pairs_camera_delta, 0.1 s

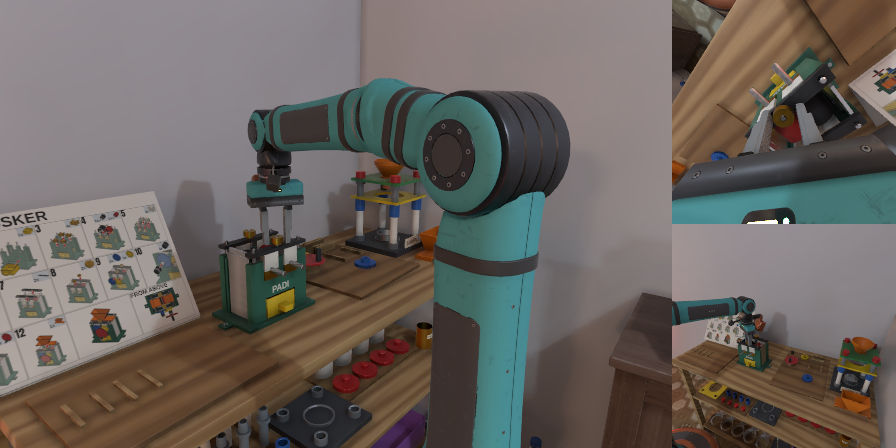R -127 29 987, 0 97 26, -94 8 -32, 34. Base. Camera 464, 0 -97 -26

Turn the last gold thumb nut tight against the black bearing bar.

position x=+0 y=+0 z=+0 rotation rx=+0.1 ry=-32.4 rz=-8.6 | base forward=+0 left=+0 turn_left=+0.0
